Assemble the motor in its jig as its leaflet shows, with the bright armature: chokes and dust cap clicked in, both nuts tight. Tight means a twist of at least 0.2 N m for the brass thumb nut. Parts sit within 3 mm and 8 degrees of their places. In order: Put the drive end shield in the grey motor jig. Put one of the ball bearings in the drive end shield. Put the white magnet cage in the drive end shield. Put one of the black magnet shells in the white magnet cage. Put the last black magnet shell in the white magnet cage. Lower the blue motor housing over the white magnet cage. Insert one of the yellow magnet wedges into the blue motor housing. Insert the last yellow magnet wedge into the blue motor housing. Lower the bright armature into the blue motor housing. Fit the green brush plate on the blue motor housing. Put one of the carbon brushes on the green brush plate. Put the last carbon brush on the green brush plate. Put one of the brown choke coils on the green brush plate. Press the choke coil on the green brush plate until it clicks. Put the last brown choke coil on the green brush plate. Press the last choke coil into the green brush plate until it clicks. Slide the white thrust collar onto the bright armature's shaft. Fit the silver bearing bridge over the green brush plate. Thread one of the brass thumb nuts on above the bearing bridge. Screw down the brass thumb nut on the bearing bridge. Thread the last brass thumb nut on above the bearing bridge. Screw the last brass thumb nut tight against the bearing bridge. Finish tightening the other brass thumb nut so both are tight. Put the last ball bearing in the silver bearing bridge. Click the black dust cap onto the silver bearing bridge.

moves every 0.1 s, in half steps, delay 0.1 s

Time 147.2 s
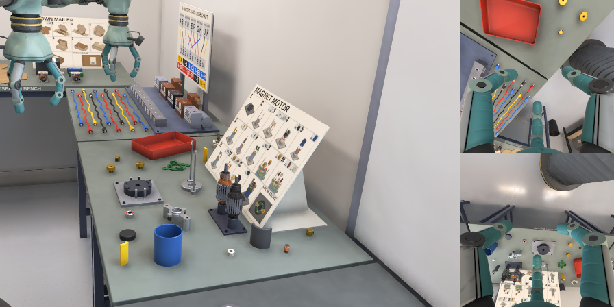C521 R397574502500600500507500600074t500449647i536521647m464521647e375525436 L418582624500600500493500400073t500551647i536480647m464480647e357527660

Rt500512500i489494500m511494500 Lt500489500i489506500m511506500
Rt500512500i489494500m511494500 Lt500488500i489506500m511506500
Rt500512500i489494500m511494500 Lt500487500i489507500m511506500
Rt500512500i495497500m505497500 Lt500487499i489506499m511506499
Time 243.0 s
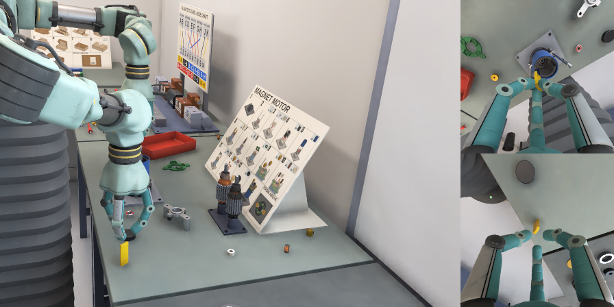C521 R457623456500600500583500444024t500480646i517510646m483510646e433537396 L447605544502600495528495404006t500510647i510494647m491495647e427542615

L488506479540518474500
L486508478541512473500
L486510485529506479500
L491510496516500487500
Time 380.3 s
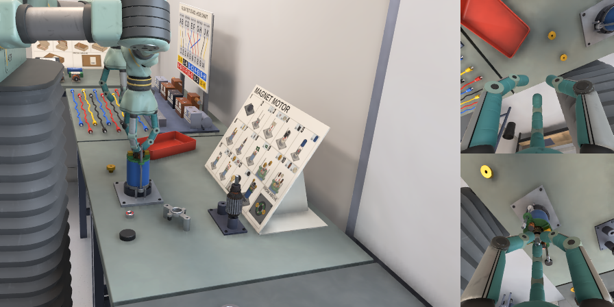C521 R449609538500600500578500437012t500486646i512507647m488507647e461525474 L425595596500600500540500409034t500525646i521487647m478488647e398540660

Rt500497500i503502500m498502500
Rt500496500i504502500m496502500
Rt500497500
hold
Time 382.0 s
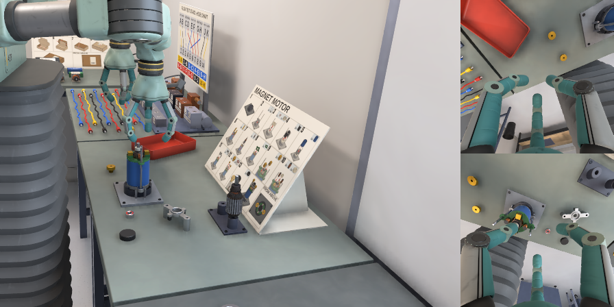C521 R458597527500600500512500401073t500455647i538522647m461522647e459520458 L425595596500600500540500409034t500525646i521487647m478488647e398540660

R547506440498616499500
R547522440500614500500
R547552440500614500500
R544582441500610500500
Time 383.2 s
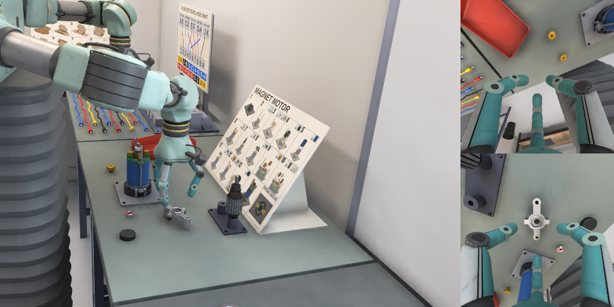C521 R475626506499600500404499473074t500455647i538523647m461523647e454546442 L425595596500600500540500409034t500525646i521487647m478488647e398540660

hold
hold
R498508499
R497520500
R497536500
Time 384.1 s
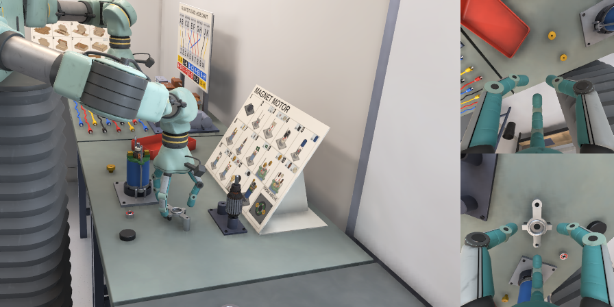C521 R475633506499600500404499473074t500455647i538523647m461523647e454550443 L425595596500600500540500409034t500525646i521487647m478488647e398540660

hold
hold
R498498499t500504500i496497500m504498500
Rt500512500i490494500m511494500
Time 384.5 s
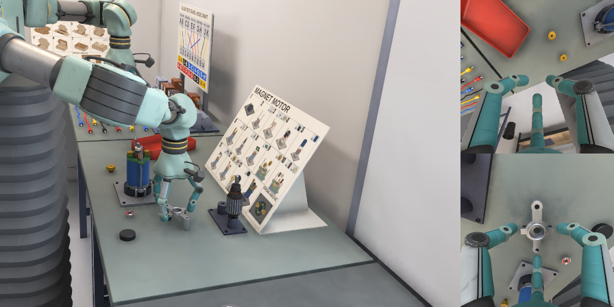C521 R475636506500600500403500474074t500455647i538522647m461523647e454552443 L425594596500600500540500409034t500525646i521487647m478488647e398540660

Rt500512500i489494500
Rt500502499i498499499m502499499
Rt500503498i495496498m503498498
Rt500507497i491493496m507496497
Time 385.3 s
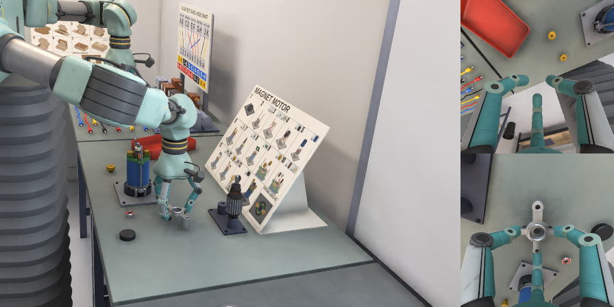C521 R475636506500600500403500474055t500463646i531519646m471517646e454552443 L425595596500600500540500409034t500525646i521487647m478488647e398540660

R498478499
R498478499
R498478499
hold
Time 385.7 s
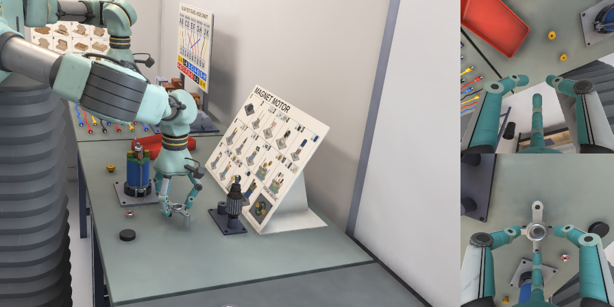C521 R476633506500600500403500474055t500463646i531519646m471517646e454550443 L425595596500600500540500409034t500525646i521487647m478488647e398540660

hold
hold
Ri492492498
hold
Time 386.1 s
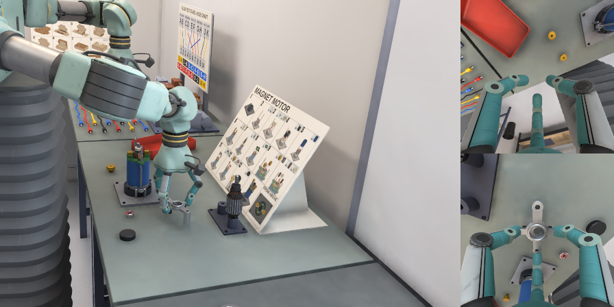C521 R476632506500600500403500474055t500463646i531519646m471517646e454549442 L425595596500600500540500409034t500525646i521487647m478488647e398540660

hold
R498482499
R498464499
R497430500
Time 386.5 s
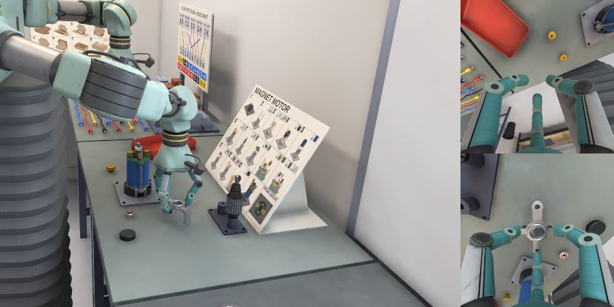C521 R476631506500600500403500474055t500463646i531518646m471517646e454549442 L425595596500600500540500409034t500525646i521487647m478488647e398540660

R493404503t500508499i492491498m507497498
R484382516500504500500
R474374530499510502500
R458378549497516500500
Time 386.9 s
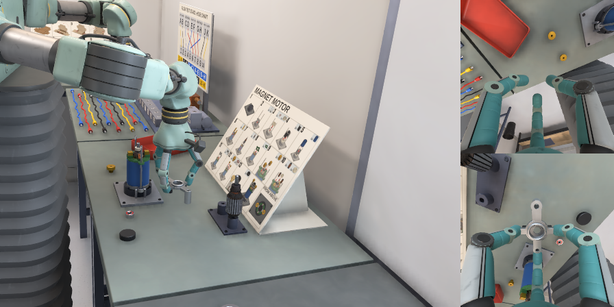C521 R475616507500600500403500475055t500463647i532517647m472517646e454541441 L425594596500600500540500409034t500525646i521487647m478488647e398540660

R447386565497520500500i490492497m505496498
R435402579496524499500
R428418589497528498500
R421442598497532498500
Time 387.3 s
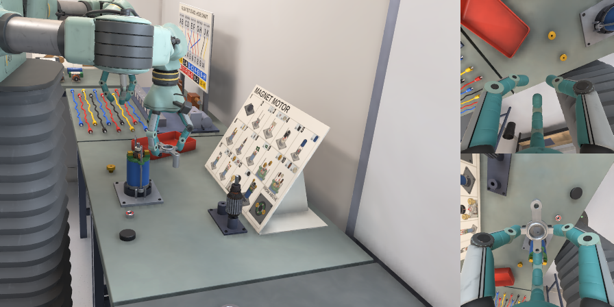C521 R466598518500600499401500487055t500463647i532517647m472517646e457531447 L425595596500600500540500409034t500525646i521487647m478488647e398540660

R416466602497534498500
R417484601498534499500t500509498m504496499
R424500591498530499500
R442512569498524499500
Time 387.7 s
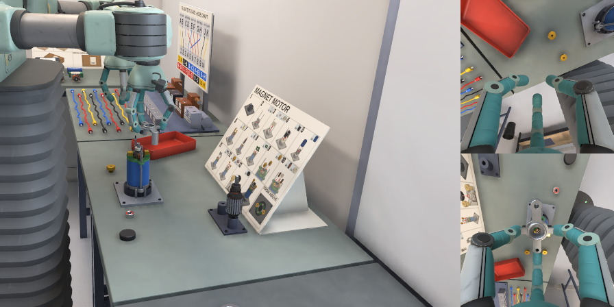C521 R454592534501600497400502505055t500463647i532517647m472517646e461528464 L425595596500600500540500409034t500525646i521487647m478488647e398540660

R462522544498516499500
R479518522500508500500
hold
hold
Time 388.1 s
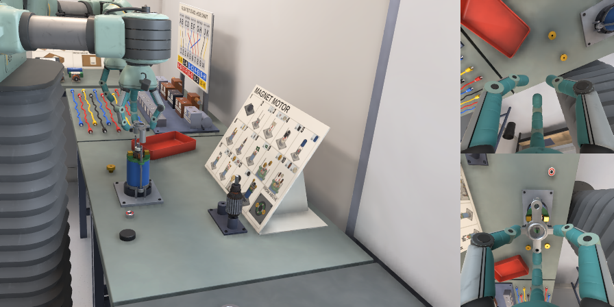C521 R448596542501600495401502514055t500463647i532518647m471516646e461532476 L425595596500600500540500409034t500525646i521487647m478488647e398540660

hold
hold
hold
R497498498503502500500
R497500498503504500500
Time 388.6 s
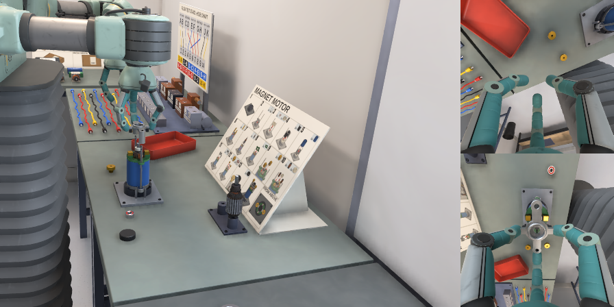C521 R447596542501600496401502514055t500463647i532518647m471516646e461532476 L425595596500600500540500409034t500525646i521487647m478488647e398540660

R497504498
R498506499
R498508499
R498508499
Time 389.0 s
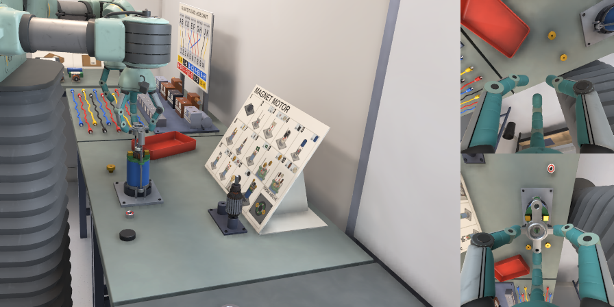C521 R447597542501600497401502516055t500463647i532518647m471516646e461533476 L425595596500600500540500409034t500525646i521487647m478488647e398540660

R498508496
R498506496
R498504496
Rm503496499
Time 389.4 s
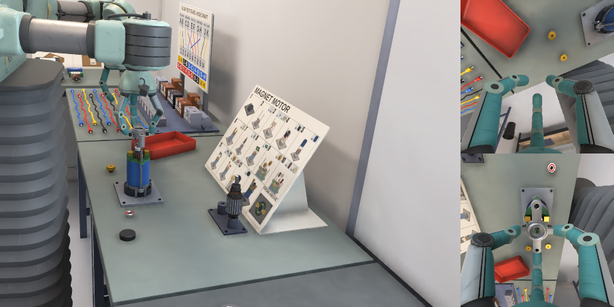C521 R447598543501600497401502516055t500463647i532518647m471516646e461535476 L425595596500600500540500409034t500525646i521487647m478488647e398540660

hold
hold
hold
R498500499
R498504499
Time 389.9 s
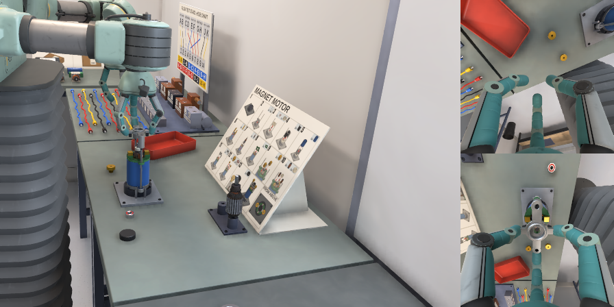C521 R447599542501600497401502516055t500463647i531518647m471516646e461535476 L425595596500600500540500409034t500525646i521487647m478488647e398540660

R497508498
R498512496
R498514496
R500520497t500508498i491491497m504497499
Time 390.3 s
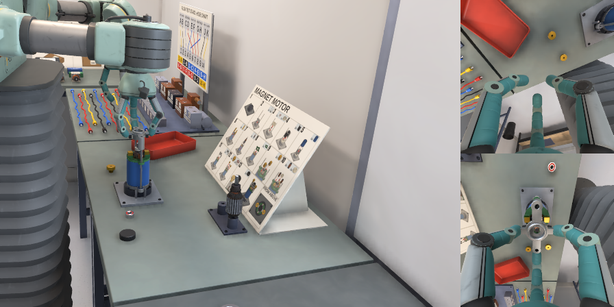C521 R447600543501600497401502516055t500463647i531518647m471516646e461536476 L425595596500600500540500409034t500525646i521487647m478488647e398540660

R498524499
R498528499
R497526498
R498522496
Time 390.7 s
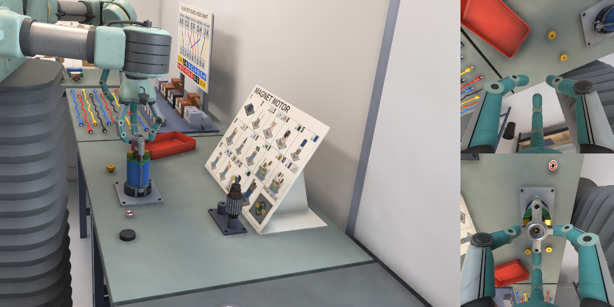C521 R447604543501600497401502516055t500463647i531518647m470516646e461539476 L425595596500600500540500409034t500525646i521487647m478488647e398540660

R500516497
R500512497
R498508499
hold
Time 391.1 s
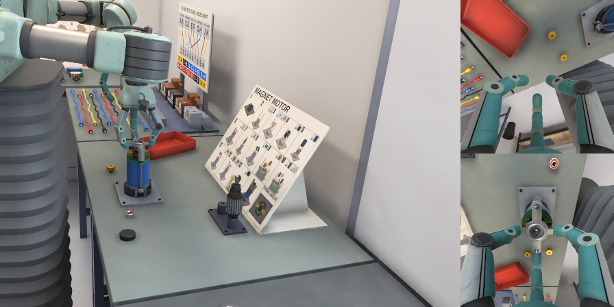C521 R447608542501600497401502516055t500463647i531518647m470516646e461541476 L425595596500600500540500409034t500525646i521487647m478488647e398540660

hold
hold
hold
R498498496t500504499i496495498m502499499 L501498496500488500500
Rt500501500i499500500m500500501 L505498493500472500500
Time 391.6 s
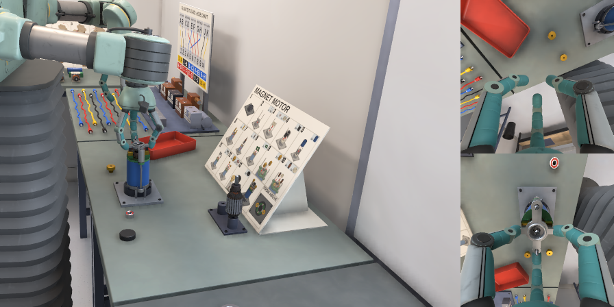C521 R447609543501600497401502516055t500463647i531518647m471516646e461542476 L425595596500600500540500409034t500525646i521487647m478488647e398540660

Rt500499500i501501500m499501500 L511498488500444500500
Rt500497500i502501500m497501500 L517496483500420500500
R498498499t500496500i503501500m497502500 L521496481500400500500
R498496499t500494500i506503500m494504500 L523496477500390500500
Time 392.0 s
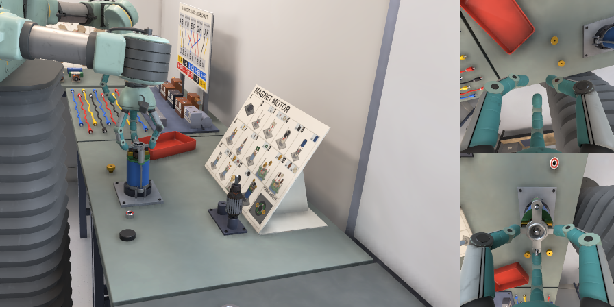C521 R447609542501600497401502516059t500461647i533519647m469517646e461542476 L427595595500600500562500422034t500525646i521487647m478488647e400542659

R498482499t500497500i504503500m494504500 L525498478500384500500
R498464496i503502500 L523498477500382500500
R499438484500498500500 L522498479500382500500
R503422465502494501500t500505500i496498500m504498501 L521498478500382500500
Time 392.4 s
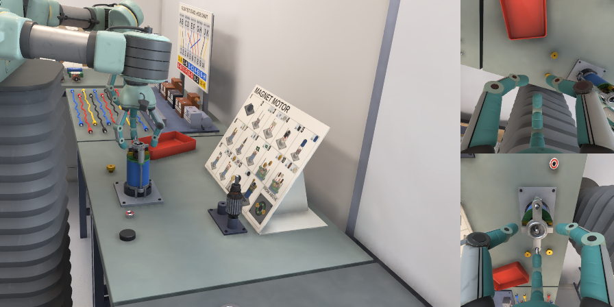C521 R447607543501600497401502516070t500456647i537522647m463521646e461540476 L431595591500600500596500473034t500525646i521487647m478488647e404547655

R507428431502490501500t500512500i489494500m510495501 L521498478502382501500
R510448399502486501500t500513500i489494500m511494500 L521498478502382501500
R512472372502480501500t500513500i489493500m511494500 L522500476502382501500e526512477
R516486359502478501500t500503499i498498499m503499499 L523508477501382498500e522506479
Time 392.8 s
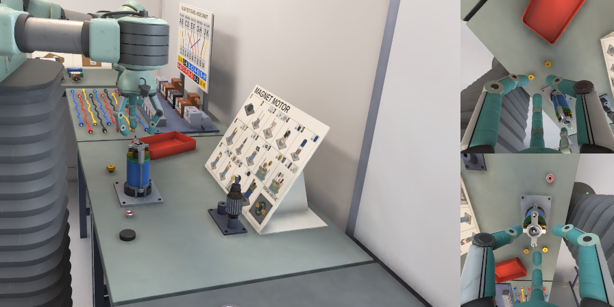C521 R449595532501600498401501510049t500468647i528516647m472516647e460531461 L435595588500600500589500546034t500525646i521487647m478488647e410553650

R516494352502478501500t500505498i493496498m507496498 L523534477501384498500e517520480
R516496352502478501500t500504500i496498500m503498500 L524564480501384498500e509540480
R514498351502476501500m503498500 L524598480500384500500e502566477
R514498351500476500500t500503501i498499501m502499501 L523622482500386500500e496570478
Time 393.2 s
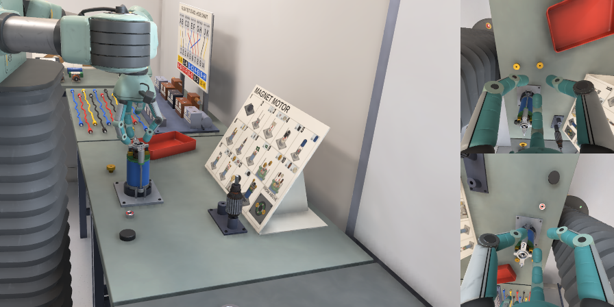C521 R451594511501600499400501499036t500474646i522513646m478513646e455530442 L439599585500600500550500587034t500525646i521487647m478488647e411555647

R514498356500478500500t500503499i496497499m505497499 L519634484500400500500e491570479
R514496366500480500500t500501500i499499500m502499500 L514632488500418500500e488564479
R510498392499484502500 L507608493500446497500e486554485
R506498421500486500500 L503578495500470497500
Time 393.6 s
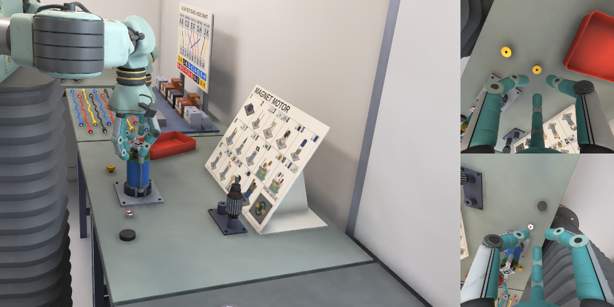C521 R454595487501600500401501487029t500477646i519511646m481511646e441528418 L443620582499600500494500600034t500525646i521487647m478488647e410566644

R504498456 L500544497
R502496480500496500500
hold
hold
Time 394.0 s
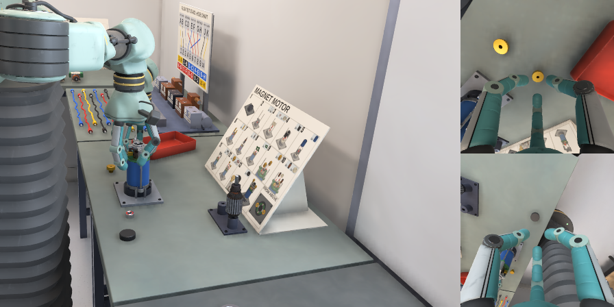C521 R455594477500600501402500480030t500477647i520511647m481511646e434528410 L443630581500600500481500598034t500525646i521487647m478488647e409572642

hold
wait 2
R496498502
R497498505 L497498505
hold
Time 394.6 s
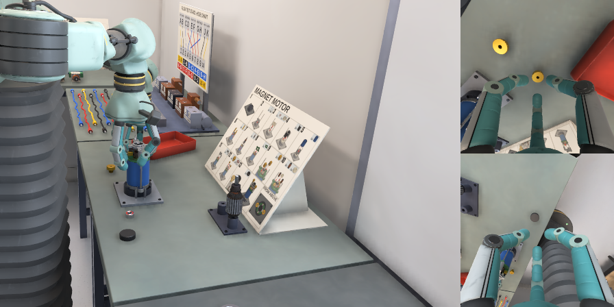C521 R455594477500600500402500481030t500477647i520511647m481511646e434528410 L443630581500600500481500598034t500525646i521487647m478488647e409572642

hold
hold
hold
L497508500
L497520500
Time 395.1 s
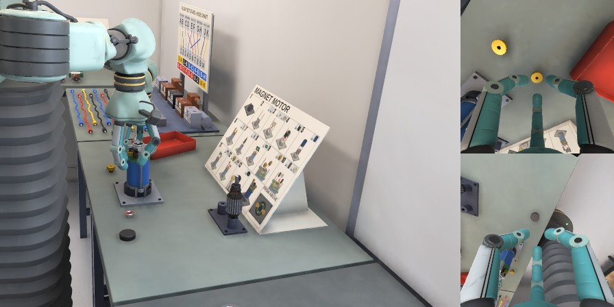C521 R455595477500600500402500481030t500477647i520511647m481511646e434528410 L443630582500600500481500598034t500525646i521487647m478488647e408572643

L497534500e499510494
L498540499e501506496
L498536499
L498528499
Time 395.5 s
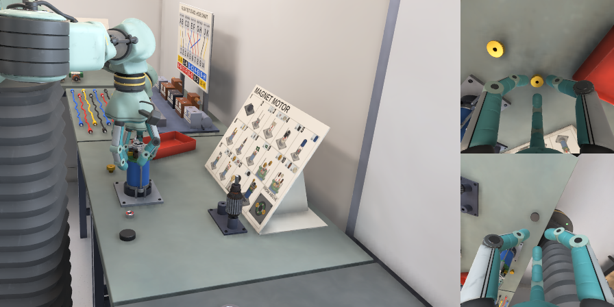C521 R455595477500600500402500481030t500477647i520511647m481511646e434528410 L443635582500600500481500598034t500525646i521487647m478488647e408573642

L497518500
hold
hold
Lt500496500i496502500m504502500
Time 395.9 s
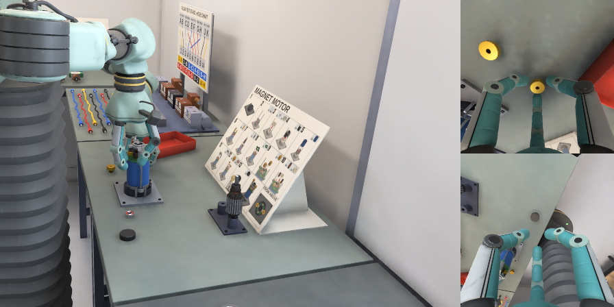C521 R455595477500600500402500481030t500477647i520511647m481511646e434528410 L443639582500600500481500598034t500525646i521487647m478488647e408574642

Li496503500
Lt500496500i496503500m504502500
Lt500496500i496503500m504503500
Lt500496500i495503500m504503500
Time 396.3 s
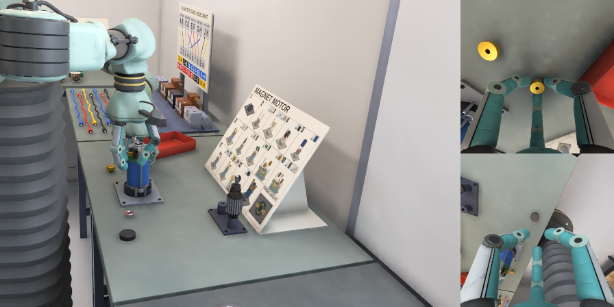C521 R455595477500600500402500481030t500477647i520511647m481511646e434528410 L443639582500600500481500598026t500521646i518490647m482490647e407574642

Lt500496500i495503500m505503500
Lt500499500i497501499m503501499
Lt500496498i494503496m507503496
Lt500494497i491505495m510505495
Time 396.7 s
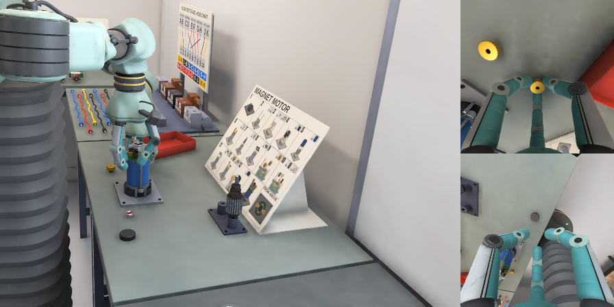C521 R455595477500600500402500481030t500477647i520511647m481511646e434528410 L443639582500600500481500598021t500519647i516491648m484491647e407574642

L497494500m509505495
L497488500
L497482500
L499478502
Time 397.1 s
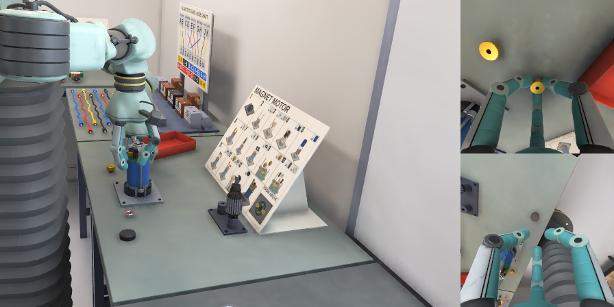C521 R455595477500600500402500481030t500477647i520511647m481511646e434528410 L443638582500600500481500598020t500518646i516492647m485491646e408574642

L499478502
L500480500
L498486499
hold
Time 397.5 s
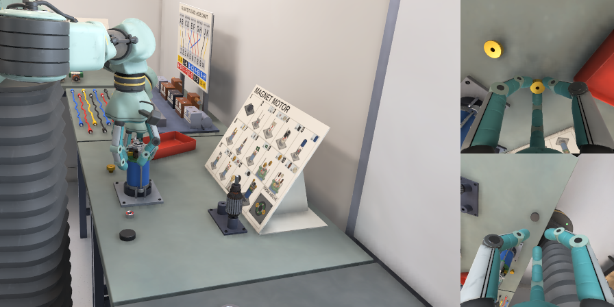C521 R455595477500600500402500481030t500477647i520511647m481511646e434528410 L443636582500600500481500598020t500518646i516492647m485491646e408572643

L497494500
hold
Lm507505497
hold
L499490494
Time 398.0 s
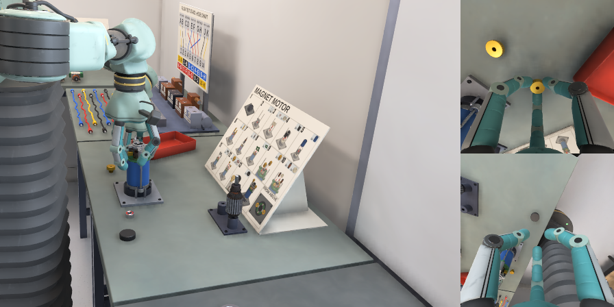C521 R455595477500600500402500481030t500477647i520511647m481511646e434528410 L443635582500600500481500598020t500518646i516492647m485491646e408572643

L500478486500498500500
L504456466
L508432447500496500500
L511410432500494500500
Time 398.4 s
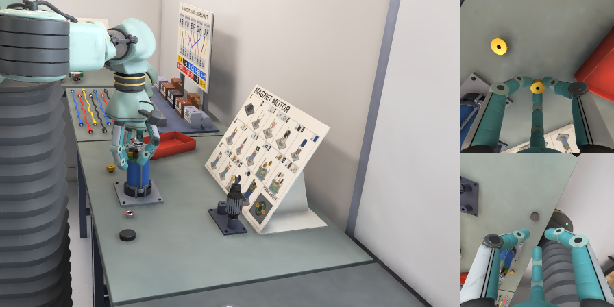C521 R455595477500600500402500481030t500477647i520511647m481511646e434528410 L443632580500600500480500598020t500518646i515492647m484492647e410571642

L514398422500492500500
L513394419500492500500
L513392416500492500500
L511392418500492500500
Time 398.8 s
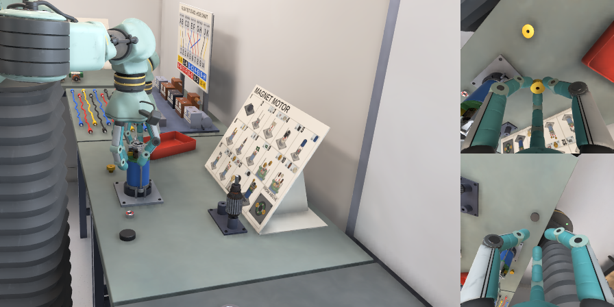C521 R455595477500600500402500481030t500477647i520511647m481511646e434528410 L446615566500600500476500597020t500518646i515492647m484492647e424562630

L513392419500492500500
L513394416499494502500
L514398414499492502500
L514414407500492500500
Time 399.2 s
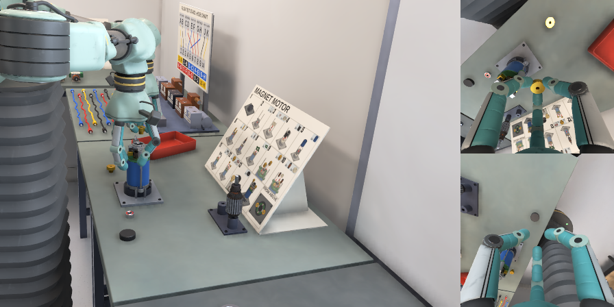C521 R455595477500600500402500481030t500477647i520511647m481511646e434528410 L448600554500600500472500596020t500518646i515492647m484492647e431554621

L515442403500492500500
L515482405500492500500
L514528414500492500500
L510554434498494499500
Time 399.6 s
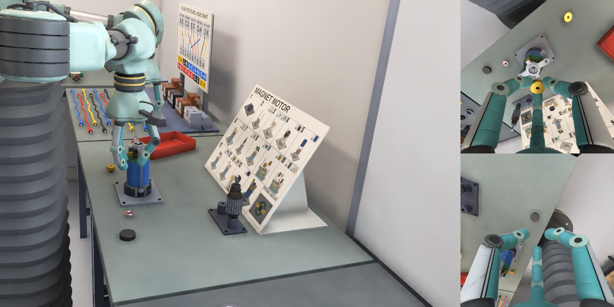C521 R455595477500600500402500481030t500477647i520511647m481511646e434528410 L451590538499600500468499595020t500518646i515492647m484492647e439547605

L505556457498496499500
L502540480
L499522492
hold
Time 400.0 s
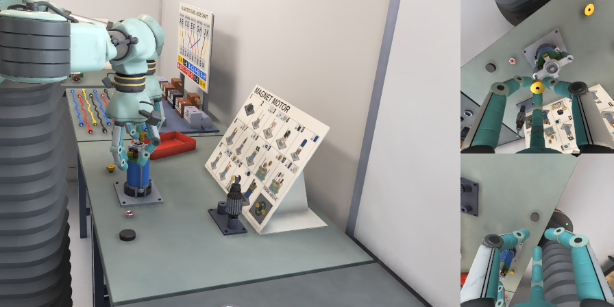C521 R455595477500600500402500481030t500477647i520511647m481511646e434528410 L453599529499600500465499594020t500518646i515492647m484492647e439553597

hold
hold
hold
L498498503500498500500
L498500503t500494497i493504496m509504496
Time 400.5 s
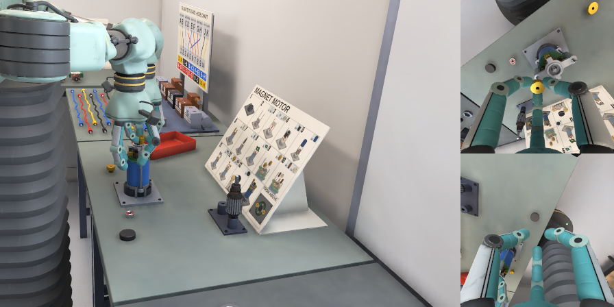C521 R455595477500600500402500481030t500477647i520511647m481511646e434528410 L452600529500600500465500594020t500518646i515492647m484492647e439554597

L498502503
L499506502
L497508500
L497510500
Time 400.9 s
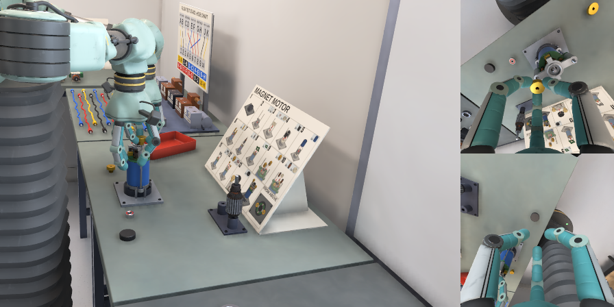C521 R455595477500600500402500481030t500477647i520511647m481511646e434528410 L453601529500600500464500593020t500518646i516492646m485491647e439555597

L496510502
L496510502
hold
hold
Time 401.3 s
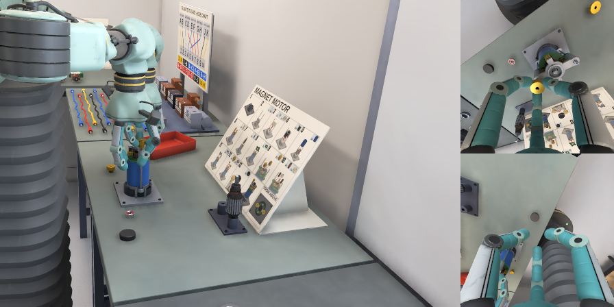C521 R455595477500600500402500481030t500477647i520511647m481511646e434528410 L453603529500600500464500593020t500518646i516492646m485491647e439556597

hold
L497498500
hold
hold
L497500500498546499500
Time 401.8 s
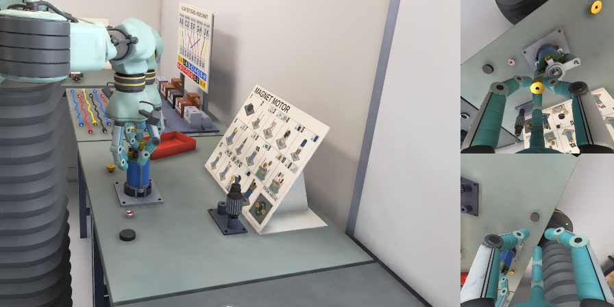C521 R455595477500600500402500481030t500477647i520511647m481511646e434528410 L453603529500600500464500593020t500518646i516492646m485491647e439556597

L497500500498592499500
L497498500500630500500
L497498500500642500500
L499498502500646500500
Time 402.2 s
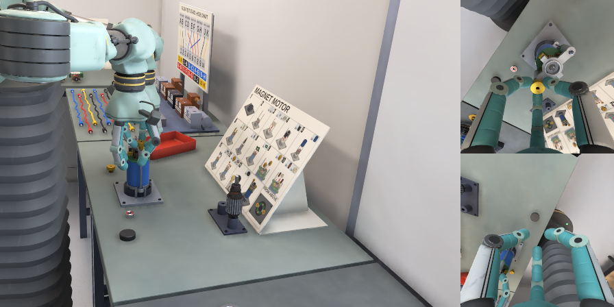C521 R455595477500600500402500481030t500477647i520511647m481511646e434528410 L452603529500600500502500600020t500519646i515492646m484492647e439552597

L499498502500648500500
L499498502500648500500
L497498500500648500500
L497498500500648500500e503464500
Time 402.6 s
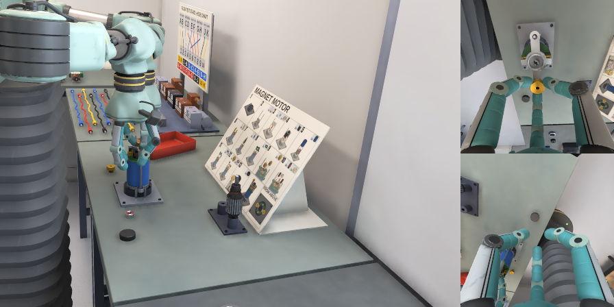C521 R455595477500600500402500481030t500477647i520511647m481511646e434528410 L453603529500600501581500558020t500519646i516492646m485492646e441542598

L497498500498650499500
L499498502498650499500i492504497m507505496
L499498502500650500500
L497498500500648500500
